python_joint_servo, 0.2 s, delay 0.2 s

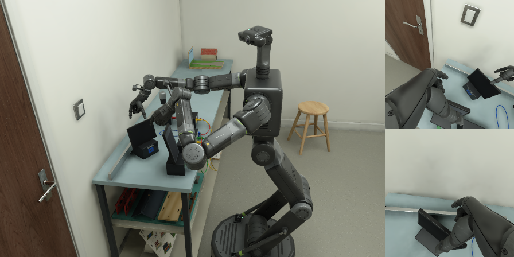R joints 76 9 -51 41 45 -75 52, 695 -112 227, -10 34 -93, 91 -36 -23, 72, tips 15 -12 123, 15 106 123, 6 44 74, -10 40 67, -21 39 60. L joints 60 35 -42 121 46 -99 115, 485 97 331, 22 -66 -72, -76 -58 30, 71, tips 15 12 123, 15 -105 124, 6 -44 75, -10 -40 66, -21 -39 60. Torso joints 365. Base. Camera 17 1538 1078, 18 -86 -47, -98 -18 -5
right.servo_j([1.332, 0.158, -0.886, 0.721, 0.780, -1.307, 0.913])
right.gripper.move(0.072)
right.move_thumb(0.015, -0.012, 0.123)
right.move_index(0.015, 0.106, 0.123)
right.move_middle(0.006, 0.044, 0.074)
right.move_ring(-0.010, 0.040, 0.067)
right.move_little(-0.021, 0.039, 0.060)
left.servo_j([1.041, 0.604, -0.736, 2.107, 0.811, -1.732, 2.014])
left.gripper.move(0.071)
left.move_thumb(0.015, 0.012, 0.123)
left.move_index(0.015, -0.105, 0.124)
left.move_middle(0.006, -0.044, 0.075)
left.move_ring(-0.010, -0.040, 0.066)
left.move_little(-0.021, -0.039, 0.060)
torso.move(0.365)
base.move(0.000, 0.000, 0.000)

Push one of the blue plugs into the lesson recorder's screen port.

right.servo_j([1.324, 0.183, -0.883, 0.800, 0.778, -1.351, 0.946])
right.gripper.move(0.063)
right.move_thumb(0.015, -0.003, 0.124)
right.move_index(0.015, 0.095, 0.125)
right.move_little(-0.021, 0.038, 0.060)
left.gripper.move(0.062)
left.move_thumb(0.015, 0.002, 0.125)
left.move_index(0.015, -0.095, 0.126)
